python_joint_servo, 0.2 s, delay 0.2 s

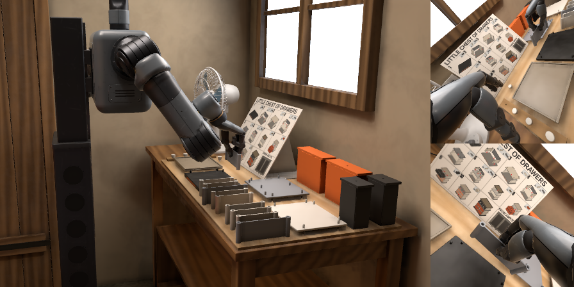R joints 30 27 -69 117 -1 -90 74, 449 35 866, 3 -1 -100, 99 10 3, 0, tips 16 40 123, 24 55 124, 6 53 125, -13 42 57. L joints -37 53 23 132 72 -59 -20, 381 398 899, 1 -2 -100, -87 49 -2, 96, tips 17 13 122, 29 -106 123, 6 -107 125, -13 -40 67. Torso joints 675. Base. Camera -106 -1544 1262, 29 93 -21, 96 -29 1
right.servo_j([0.521, 0.464, -1.202, 2.048, -0.014, -1.566, 1.293])
right.gripper.move(0.000)
right.move_thumb(0.016, 0.040, 0.123)
right.move_index(0.024, 0.055, 0.124)
right.move_middle(0.006, 0.053, 0.125)
right.move_ring(-0.013, 0.042, 0.057)
left.servo_j([-0.647, 0.934, 0.394, 2.303, 1.260, -1.037, -0.351])
left.gripper.move(0.096)
left.move_thumb(0.017, 0.013, 0.122)
left.move_index(0.029, -0.106, 0.123)
left.move_middle(0.006, -0.107, 0.125)
left.move_ring(-0.013, -0.040, 0.067)
torso.move(0.675)
base.move(0.000, 0.000, 0.000)

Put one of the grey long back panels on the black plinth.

right.servo_j([0.476, 0.437, -1.271, 1.974, -0.143, -1.499, 1.386])
right.move_thumb(0.020, 0.065, 0.112)
right.move_index(0.023, 0.043, 0.119)
right.move_middle(0.006, 0.039, 0.117)
right.move_ring(-0.013, 0.041, 0.057)
left.servo_j([-0.648, 0.933, 0.394, 2.302, 1.262, -1.036, -0.353])
